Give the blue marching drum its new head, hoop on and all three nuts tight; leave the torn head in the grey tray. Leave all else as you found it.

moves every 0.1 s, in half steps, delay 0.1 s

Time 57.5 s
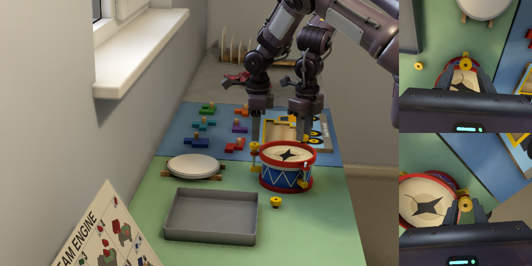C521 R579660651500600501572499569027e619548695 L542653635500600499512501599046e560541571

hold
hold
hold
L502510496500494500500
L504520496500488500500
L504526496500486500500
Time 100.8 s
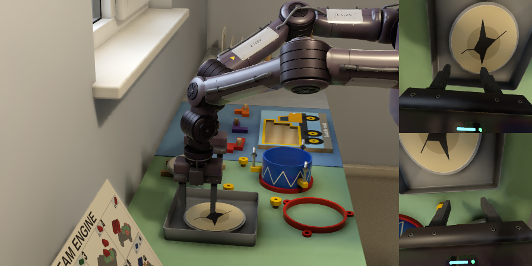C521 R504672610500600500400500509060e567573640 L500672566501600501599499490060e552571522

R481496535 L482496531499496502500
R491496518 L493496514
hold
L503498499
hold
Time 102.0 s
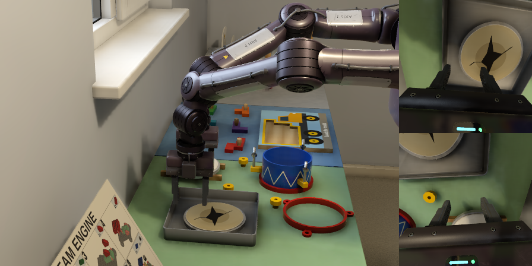C521 R501672615500600500400500508060e567574640 L497672570500600500600500492060e552572528

hold
B501500496
B505501484
B510501467
B515501451
B518501441
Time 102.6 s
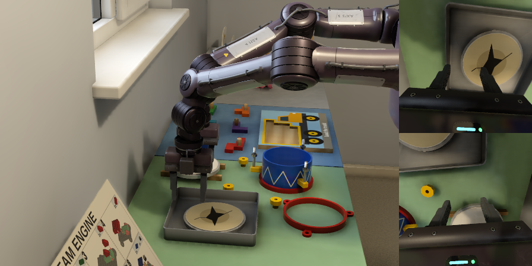C521 R501672622500600501401500513060e568574644 L495672577500600501599500487060e548572533

B520501435
B519501436
B517502441
B514502452
B510501466
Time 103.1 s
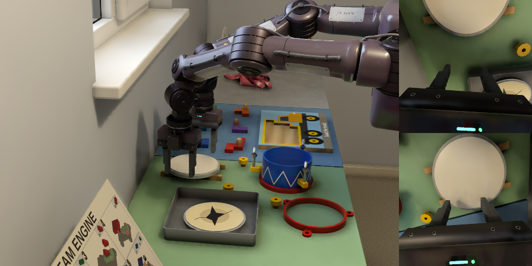C521 R505672658500600500407500536060e576573663 L489672616500600500593500464060e531572560

R504496497500498500500 B505500484
hold
R506498496
hold
R504500500
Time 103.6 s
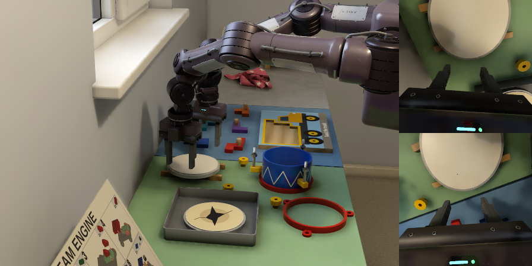C521 R508672667500600500409500541060e579573668 L489672626500600500591500458060e527572567

hold
hold
hold
hold
R504508497 L504510497
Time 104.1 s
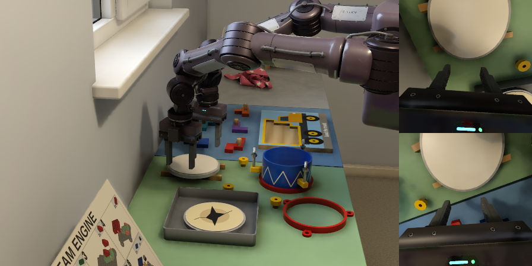C521 R508672667500600500409500541060e579574667 L489672626500600500591500458060e527572567

R504522497 L502522496
R504530497 L502530496
R503528499e490540479 L501530498
R502526496 L503528499
R504524496 L504522500
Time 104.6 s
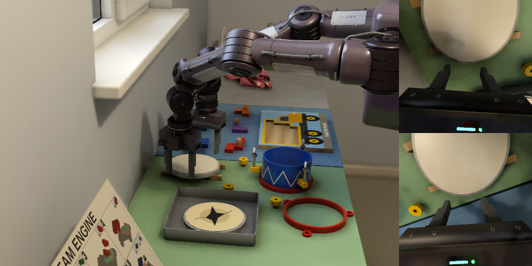C521 R507679666500600500409500541060e578579665 L489679626500600500591500458060e528577569

R504514493 L507514504
R501504489 L507504508
R499500488 L509500509
R501498489 L510498507
R502492492 L507492504
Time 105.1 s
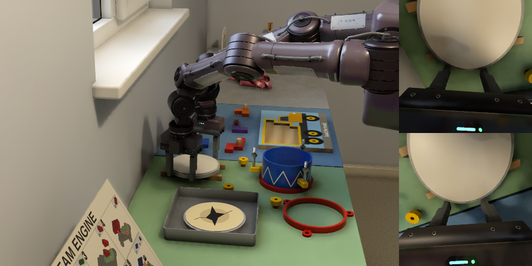C521 R507682665500600500409500541060e577583662 L490682628500600500591500458060e529579571

R504484491 L507484504
R513472491499502502500 L514472503503502499500
R524462487 L524460501503504499500
R538448485497502501500 L538446499
R554436482497502501500 L554438495500504500500
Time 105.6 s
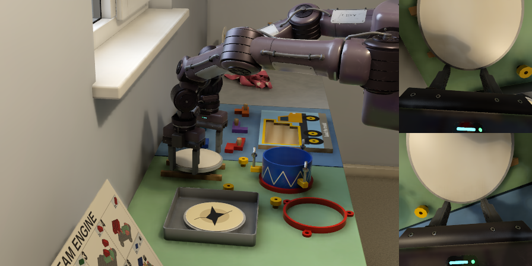C521 R510675664500600501409500542060e578578667 L492676627500600500590500457060e528575569

R563430480497502501500e539440561 L563432493
R567434477498502499500 L569434492503504499500e492452462
R574442476498502499500 L575442488e494458466
R579454475497502501500 L580452488
R586470475497502501500 L587470487501504498500
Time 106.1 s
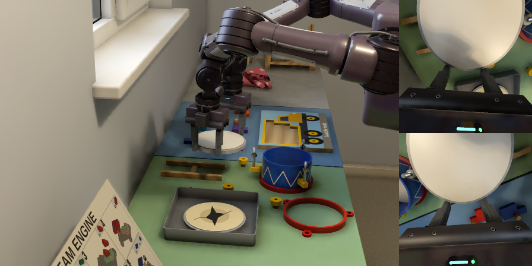C521 R527659660500600502411499545060e590563684 L509660624499600500589501455060e525563557

R588482474 L591482487
R591490474498502499500 L592490485
R591494474 L591494487503504499500e501486494
R591496474497502501500 L592496485e505476503
R592498472497502501500 L594498486501504498500e504486506
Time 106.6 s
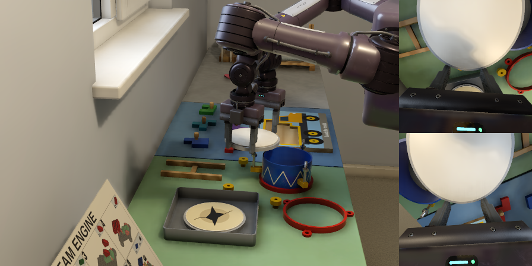C521 R552656655500600502412500547060e603561696 L533657619499600499588500453060e524560552

R589498473e538496523 L592500485e501500507
R584500474497502501500e532488516 L585500486503504499500e502504510
R567504477 L570504490
R549506482498502499500 L550506493
R524504487 L528504498502502496500
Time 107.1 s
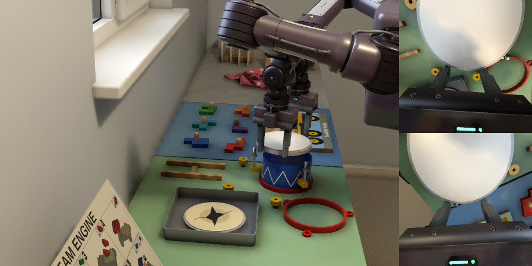C521 R574658650500600501413499549060e614560703 L554658614499600499587500451060e525559555

R506500492 L512500504
hold
hold
R499510493 L504510504
R498524495 L504524506
